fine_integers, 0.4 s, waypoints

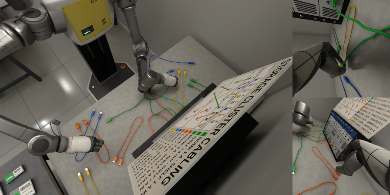R 620 -351 193, 13 22 -97, 66 71 25, 14, tips 15 29 134, 17 72 136, 7 47 80, -11 44 71. L 557 230 37, -32 63 -71, -89 -45 0, 4, tips 16 -36 133, 17 -66 134, 7 -47 70, -11 -45 61. Base. Camera 830 -220 941, -29 24 -93, 65 76 -1
62010,-35125,19282,11181,28604,3954,1406,1503,2917,13422,1665,7162,13567,720,4725,7997,-1096,4352,7134,55651,23024,3736,-22034,13552,9030,433,1624,-3588,13303,1712,-6565,13442,728,-4717,6983,-1062,-4546,6102,0,0,0

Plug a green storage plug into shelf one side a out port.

61996,-35112,19291,11179,28603,3956,1403,1535,2911,13421,1656,7137,13567,713,4638,7903,-1098,4368,7085,55921,22659,6238,-21525,14033,8967,0,1720,-4968,12911,1892,-5319,13052,727,-4817,6828,-1161,-4623,6050,3,2,0
